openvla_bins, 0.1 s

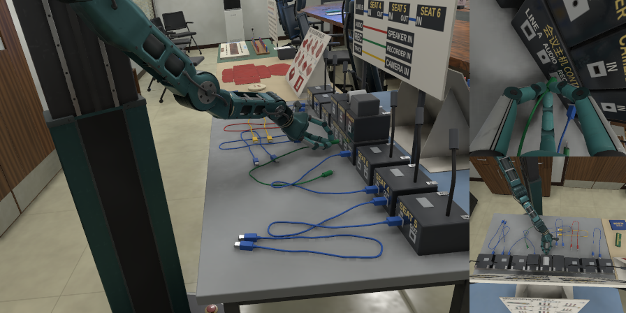R 293 -50 1151, 89 40 22, 25 -4 -97, 8, tips 0 -12 153, 10 6 153, -11 6 153. Base. Camera 508, -10 -90 -43

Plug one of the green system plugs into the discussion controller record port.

129 128 128 133 127 128 0 128 128 128 128 128 128 129 127 128 128 128 128
